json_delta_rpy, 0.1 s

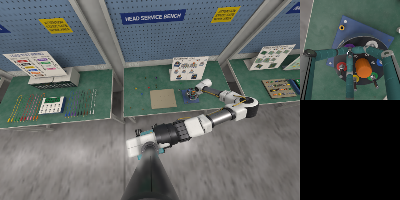R 341 -614 111, 3 1 -100, 95 -31 2, 8, tips 0 -11 199, 9 5 199, -8 4 199. Base. Camera 28 -28 1181, 35 -9 -93, -26 -96 -1

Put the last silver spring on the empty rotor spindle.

{"arm": {"position": {"x": 0.1, "y": 0.3, "z": -0.5}, "grip": 0.00, "thumb": {"thumb_x": 0.0, "thumb_y": -2.6, "thumb_z": 0.6}, "index": {"index_x": 3.5, "index_y": 2.0, "index_z": 1.0}, "middle": {"middle_x": -3.5, "middle_y": 1.5, "middle_z": 1.0}}}
